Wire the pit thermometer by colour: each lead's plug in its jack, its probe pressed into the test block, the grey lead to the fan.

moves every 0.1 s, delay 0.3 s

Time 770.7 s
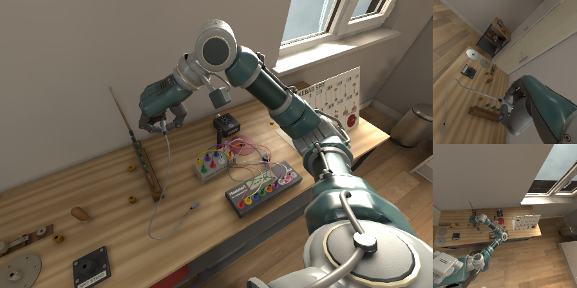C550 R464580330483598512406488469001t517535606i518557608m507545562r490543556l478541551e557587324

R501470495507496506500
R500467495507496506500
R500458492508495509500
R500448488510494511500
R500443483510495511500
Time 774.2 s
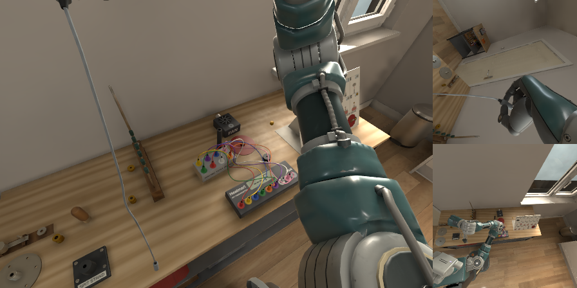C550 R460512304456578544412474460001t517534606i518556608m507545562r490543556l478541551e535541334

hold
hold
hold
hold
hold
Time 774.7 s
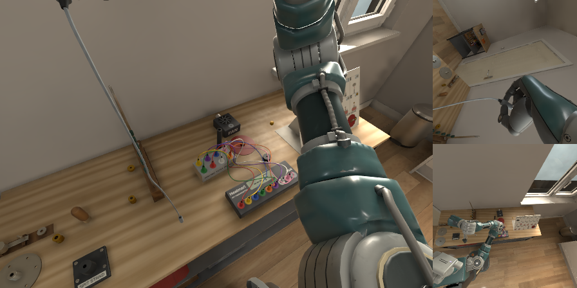C550 R460512304456578544412474460001t517534606i518556608m507545562r490543556l478541551e535541334

hold
hold
hold
hold
hold
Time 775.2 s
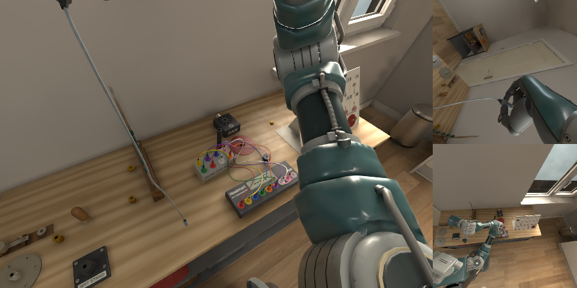C550 R460512304456578544412474460001t517534606i518556608m507545562r490543556l478541551e535541334

hold
hold
hold
hold
hold
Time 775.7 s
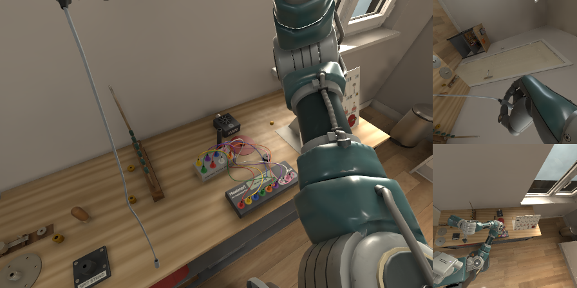C550 R460512304456578544412474460001t517534606i518556608m507545562r490543556l478541551e535541334

hold
hold
hold
hold
hold
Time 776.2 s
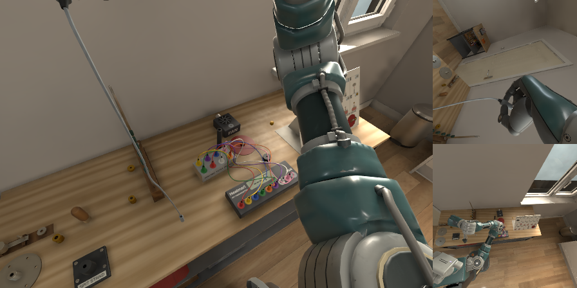C550 R460512304456578544412474460001t517534606i518556608m507545562r490543556l478541551e535541334

hold
hold
hold
hold
hold
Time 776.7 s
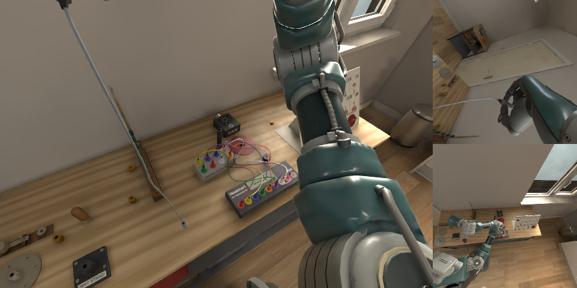C550 R460512304456578544412474460001t517534606i518556608m507545562r490543556l478541551e535541334

hold
hold
hold
hold
hold
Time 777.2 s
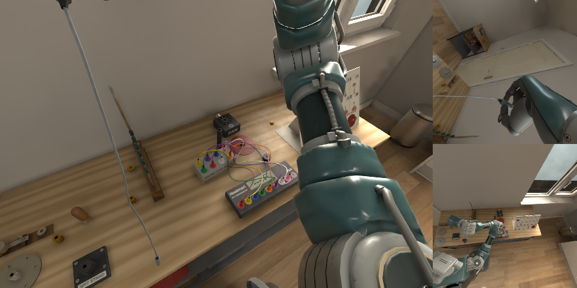C550 R460512304456578544412474460001t517534606i518556608m507545562r490543556l478541551e535541334

hold
hold
hold
hold
hold
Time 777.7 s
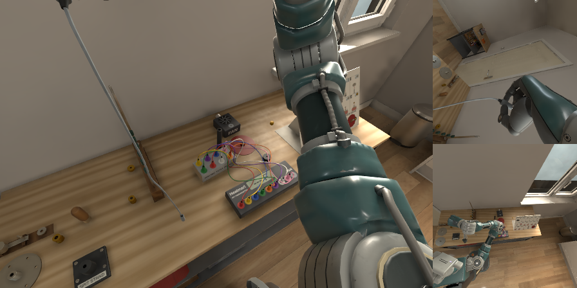C550 R460512304456578544412474460001t517534606i518556608m507545562r490543556l478541551e535541334

hold
hold
hold
hold
hold
